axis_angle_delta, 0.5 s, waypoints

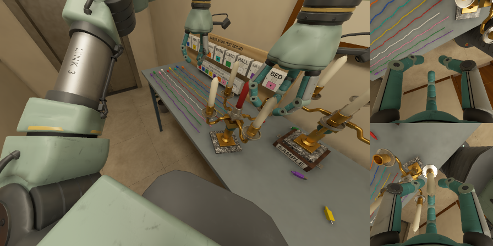R 394 -45 316, -3 -3 -100, -92 40 2, 33, tips 0 -25 146, 21 12 146, -22 12 146. L 585 223 311, -2 3 -100, -56 -83 -1, 36, tips 0 26 147, 22 -13 146, -22 -13 147. Base. Camera 99 35 498, 61 30 -73, 44 -90 0

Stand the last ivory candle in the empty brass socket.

right position: 0.7 -7.4 5.7; rotation: -0.01 -0.06 -1.00 16.4; gripper: 3.4; thumb: 0.0 0.0 0.0; index: 0.0 -0.1 0.0; middle: 0.1 0.0 0.0
left position: -0.1 0.0 0.0; rotation: 0.37 -0.92 -0.09 0.1; gripper: 3.6; thumb: 0.0 -0.1 0.0; index: -0.1 0.1 0.0; middle: 0.1 0.0 0.0
base: 0.0 0.0 0.0
